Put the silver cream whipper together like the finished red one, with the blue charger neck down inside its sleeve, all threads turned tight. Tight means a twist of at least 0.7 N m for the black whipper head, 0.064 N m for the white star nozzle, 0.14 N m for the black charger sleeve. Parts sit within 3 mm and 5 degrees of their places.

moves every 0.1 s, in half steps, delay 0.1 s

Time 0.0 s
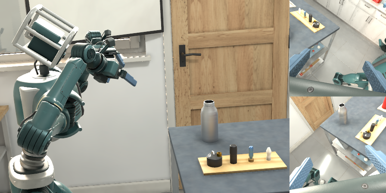C518 R476606631546564562581500441110e416621553 L458616740541548422416487447110e405654809

hold
R500496500 L500496500
R500482500e500482500 L500482500e500482500
R500466500e500466500 L500466500e500466500
R500454500e502456500 L500454500e502454500
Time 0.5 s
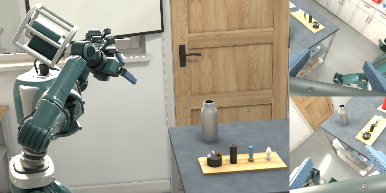C518 R476603631545564562581500441110e416620553 L458613740541548422416487447110e406653809

R500452500e506456499 L500452500e506454499
R500454500e504456499 L500454500e504456499
R500454500e502456500 L500454500e500456500
R500458500e498458500 L500458500e498458501
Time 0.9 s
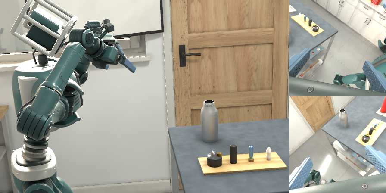C518 R476593631545564562581500441110e417610553 L458603740541548422416487447110e407643809

R500460500e498460500 L500460500e498460500
R500464500e496460499 L500464500e496462499
R500474500e492468500 L500474500e492470500
Re492484500
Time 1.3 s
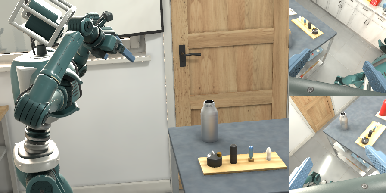C518 R476584631545564562581500441110e416601553 L458595740541548422416487447110e406634809

hold
hold
hold
hold
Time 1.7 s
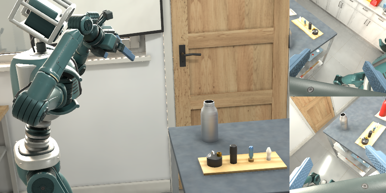C518 R476584631546564562581499441110e415599553 L458594740541548422416487447110e405632809

hold
B504496505
B511490512
B518484520
B524478527
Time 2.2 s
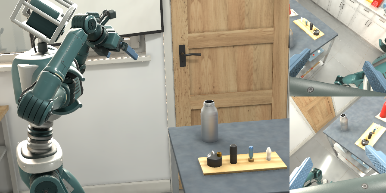C518 R480583632544564563582499443110e420599553 L460594740543548423417487445110e406632808

B530474533
B534470537
B536468540
R502500500 B537467541
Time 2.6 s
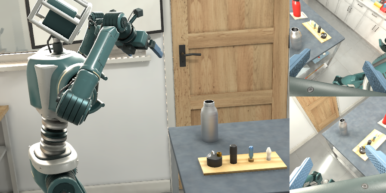C518 R499584634538564567587499450110e447599550 L468594741550548427422487438110e409632803

B538467541
B536469540
B533471537
B529475532
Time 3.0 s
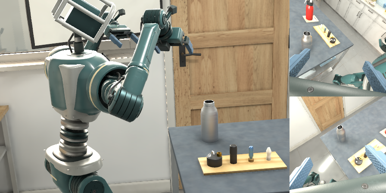C518 R527584641529564571593500463110e483599551 L482594743559548435432487428110e413632797

B523479526
B517485519
B510491511
hold
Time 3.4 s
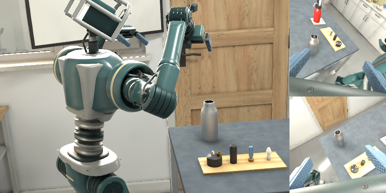C518 R541584647523564573595500470110e507599553 L489594744564548440437487423110e417632793

hold
R503532503491498502500 L516532494500498498500 B500500500
R513568505482498506495 L540566487502494499500
R522588510478498507500 L556584483502494499500
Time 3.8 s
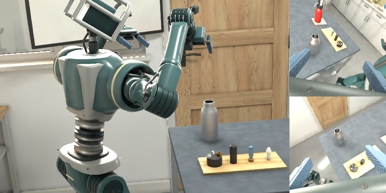C518 R542588647522568570596499471109e509599554 L492599744565548441438488422110e417634792

R520592509476496506497 L556588483503494497500
R517594508475496508500 L554592482503492497500
R518596509475496508497 L556592483502492499500
R519596507474496506500 L558592483504492499500
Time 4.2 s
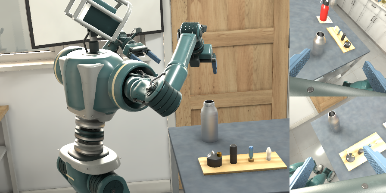C518 R546609649516580558596500474099e510597554 L504619740569548445442490419110e416645788

R519594507474496506497 L557590485505492497500
R519594507474498506500 L557590485503492497500
R519594507474498506497 L557592485502492499500
R521594507474496506500 L558592483504492499500
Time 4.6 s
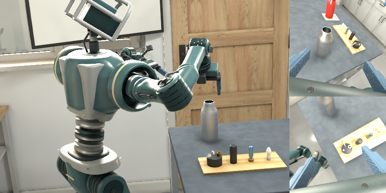C518 R550630651510591541597500477093e518595558 L517639737572548450446493416110e418655782

R521594507474496506497 L558592483505492497500
R519592507474498506500 L558592483503492497500
R519592505474498504497 L557592485502490499500
R519590505474496504500 L557592485504490499500
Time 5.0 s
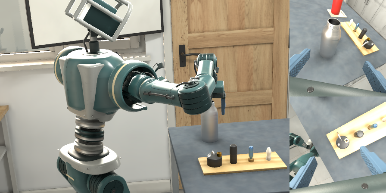C518 R554648652505597525598500479090e534602565 L528656733575548455450496413110e421664774

R519586507476496504500 L555590485504492499500
R515576506479496503500 L551582486502494499500
R512564503481498502497 L544570490502494499500
R510548502485498502500 L533554492502494499500
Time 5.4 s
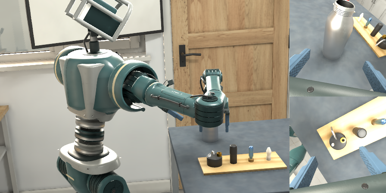C518 R558666653501600508598500482087e545617575 L540675730578549460455498411110e426671765

R508536502489498502500 L524540494502496499500
R504520501 L513522497
hold
R500500500500500500500
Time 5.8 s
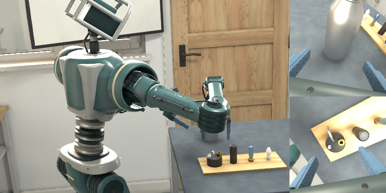C518 R559675654500600500599500483084e548624579 L546684729579548463458500409110e429674761

hold
R500504502500500500497 L504502501
R498520501 L515510498500498502500
R496542501500502500497e499502498 L529520491501498502500
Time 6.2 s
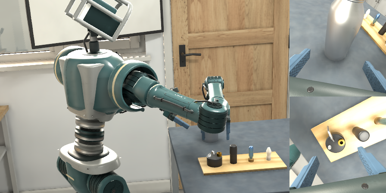C518 R559676654500600500599500483081e548624580 L546685729579549463458500409110e429674761

R494556501 L539526485
R496560501500502500500 L546530480500500500496
R496558501 L549530477
R498550500 L548530479500500500495
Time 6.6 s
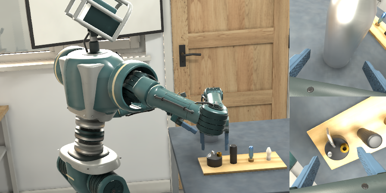C518 R558688654500600500598500482078e548626580 L555691725579549464458500409106e437675757

R498540500 L544528480
R500534500 L537522482
R500528500 L528518486
R500520500 L521514491
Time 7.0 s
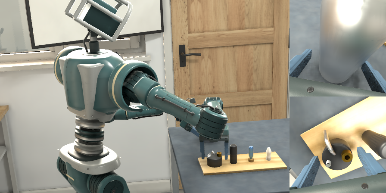C518 R558696654500600500598500482078e547629580 L564696721579549464458500409104e446675752

R500512500 L512508495
hold
hold
R500498500500500500460 L500500500500500498460
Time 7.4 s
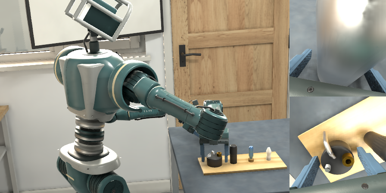C518 R557699654500600500598500482078e547630581 L566698720579550464458500409104e448674750

R500498500500500500460 L500500500500500500460
R500500500500500500460 L498500500500500500460
R500500500500500500460 L500500500500500500460
R500500500500500500490 L500500500500500500460
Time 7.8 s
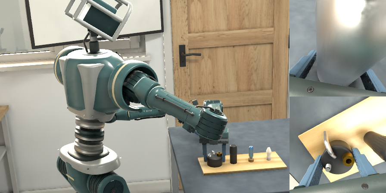C518 R557698654500600500598500482059e547630581 L566698720579549464458500409084e448674750

R500500500500500500490 L500500500500500500460
R500500500500500500490 L500500500500500500490
L500500500500500500490
L500500500500500500490
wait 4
R500464500
R500426502500498500500
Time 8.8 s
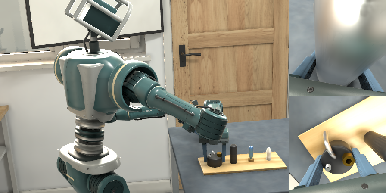C518 R557698654500600500598500482059e547630581 L566698720579549464458500409074e448674750

R501408506500480500500
R501410515500460502500
R502424535500438502500
R505440555500420502500
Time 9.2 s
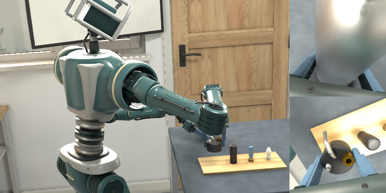C518 R558681656500600500600500497059e548626581 L566698720579549464458500409074e448674750

R506450567498414500500
R507454572500414500500e540516582
R507458574500414500500e541486578
R507460574500412500500e540460574
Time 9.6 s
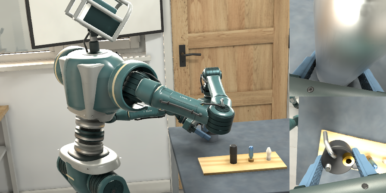C518 R559670667500600500587500549059e556631596 L566698720579549464458500409074e448674750

R507462574500412500500e534458572
R507464574500414500500e527456573
R508466576502414500500e522452569
R508464576502412500500e516460570
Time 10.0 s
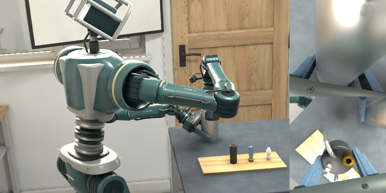C518 R560661685500600499531501595059e564622612 L566698720579549464458500409074e448674750

R508466576500412500500e511466575
R508466578500412500500e506460576
R508468578500414500500e501466572
R506468576502414500500e496474573
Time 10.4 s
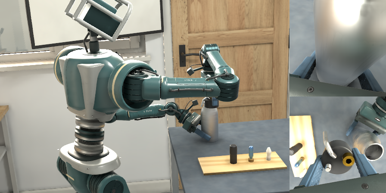C518 R562654702499600499466501594059e566613629 L566698720579549464458500409074e448674750

R507470574500414500500e491464572
R507470572500418498500e487460569
R506474561502432499500e487470554
R503480546502448500500e488482542
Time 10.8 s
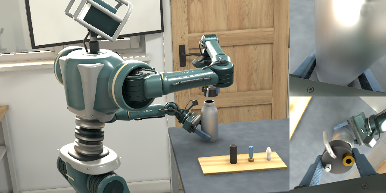C518 R563647718500600499417500556059e564606645 L566698720579549464458500409074e448674750

R502490525500470500500e492496523
hold
hold
hold
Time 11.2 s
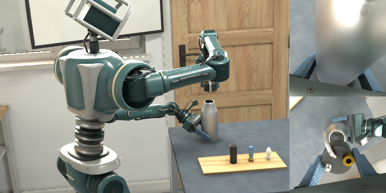C518 R564645725500600500406500533059e563604651 L566698720579549464458500409074e448674750

R495518488500490500500
R491536479500482500500
R491540479502482500500
R493532486502486500500
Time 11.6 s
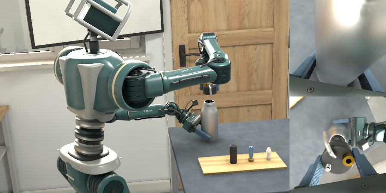C518 R563649723500600500404500527059e564606648 L566698720579549464458500409074e448674750

R496526493
R499520496
R499512498
hold
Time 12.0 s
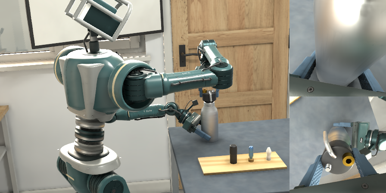C518 R562654721500600501402500521059e565609645 L566698720579549464458500409074e448674750

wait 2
R500500500
R500502502498500501500
R500504502
R500506500
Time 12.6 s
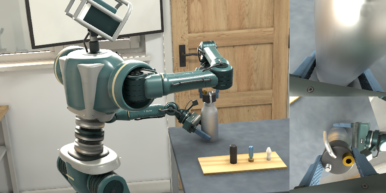C518 R562655720499600500402499521059e564610646 L566698720579549464458500409074e448674750

R500506498
R500506500
R500506500
R500508500
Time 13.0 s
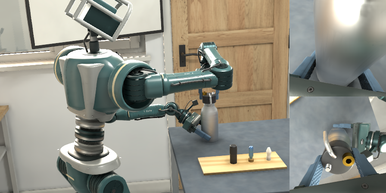C518 R561657720499600500402499521059e564610646 L566698720579549464458500409074e448674750

R500508500
R500506500
R500506500
R500508500
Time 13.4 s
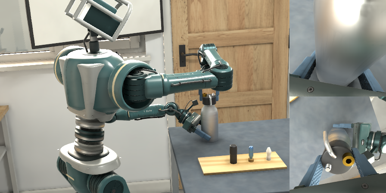C518 R561659720499600500402499521059e564611646 L566698720579549464458500409074e448674750

hold
R500500500500500500500
hold
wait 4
R500500500500544498500
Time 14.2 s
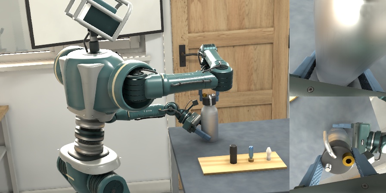C518 R561659720499600500402499521059e564611645 L566698720579549464458500409074e448674750

R500502500500590498500
R500502500500608498500
R502502500500608498500
R500502500500608498500
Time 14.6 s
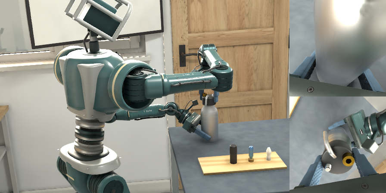C518 R561659720499600500426499567059e564611645 L566698720579549464458500409074e448674750

R500502500500608498500
R500502500500608498500
R500502500500610500500
R500502500500610500500
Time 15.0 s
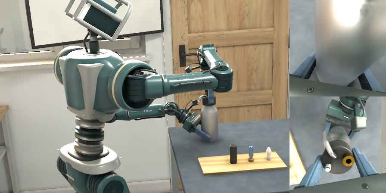C518 R561659720500600501498499600059e564612645 L566698720579549464458500409074e448674750

R500502500500608500500
R500502502500608500500
R500502502500608498500
R500502500500610498500
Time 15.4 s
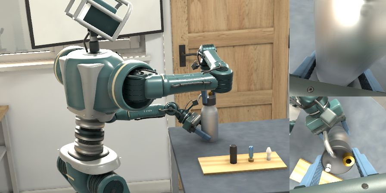C518 R561659721500600500571500570059e564613646 L566698720579549464458500409074e448674750

R502502500500610500500
R502502500500608500500
R500502500500608498500
R500502500500610498500
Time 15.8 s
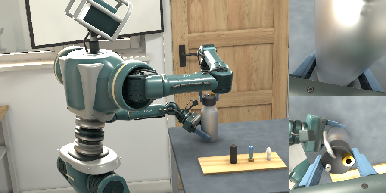C518 R561659721500600499600500496059e564614646 L566698720579549464458500409074e448674750

R502502500500610498500
R502502500500608498500
R502502500500608498500
R502502500500610498500
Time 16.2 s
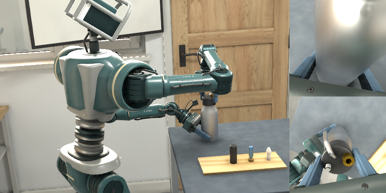C518 R561659721499600499565500424059e564615647 L566698720579549464458500409074e448674750

R502502500500610498500
R502502500499608498500
R500502500500608498500
R500502500500610498500
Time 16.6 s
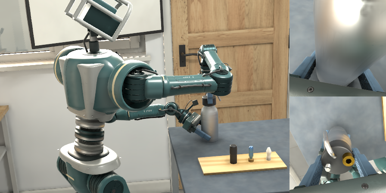C518 R561659721499600499490499401059e564616647 L566698720579549464458500409074e448674750

R502502500500610500500
R502502500500608500500
R500502500500600498500
R500502500500564498500
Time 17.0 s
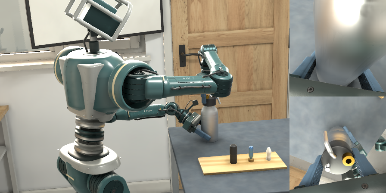C518 R562659720499600500420499440059e564617647 L566698720579549464458500409074e448674750

hold
hold
hold
R500502500500500500511
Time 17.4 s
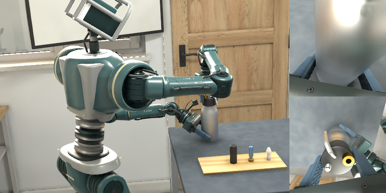C518 R561659720499600500407499464059e564618647 L566698720579549464458500409074e448674750

hold
hold
hold
R500488500500474498500
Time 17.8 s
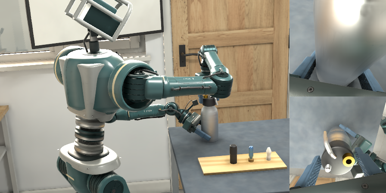C518 R561660720499600500407499464070e564618647 L566698720579549464458500409074e448674750

R500470500500426498500
R500458500498394500500e501464502
R500456502498384500500e502448500
R500466502500386500500e500460500 Le498496500
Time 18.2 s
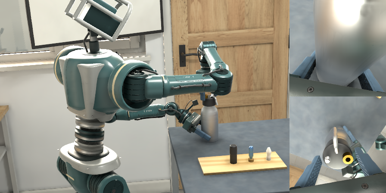C518 R562654720500600499433499426070e564613647 L566698720579549464458500409074e448674750

R500484500500396500500
R500496500500402502500
R500498500500404502500
R500500500500406500500
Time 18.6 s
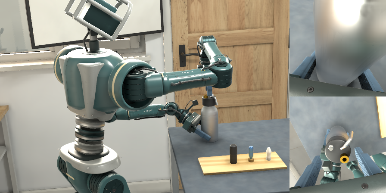C518 R562650721500600499506499400070e564608647 L566698720579549464458500409074e448674750

R500502500500406500500
R500500500500406500500
R500500500500404500500
R500500500500404500500
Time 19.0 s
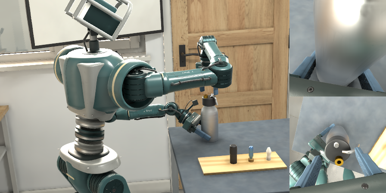C518 R562650721500600499570500429070e564608647 L566698720579549464458500409074e448674750

R500500500500406500500
R500510500500404500500
R500528500500400500500
R500542500498398501500
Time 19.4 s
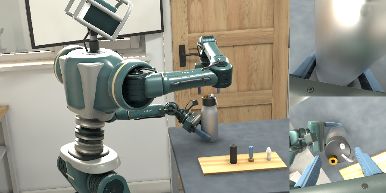C518 R562651721500600500600500493070e564608647 L566698720579549464458500409074e448674750

R500546500498396501500
R500536500500418500460
R500516500500460500460
R500502500500490500460
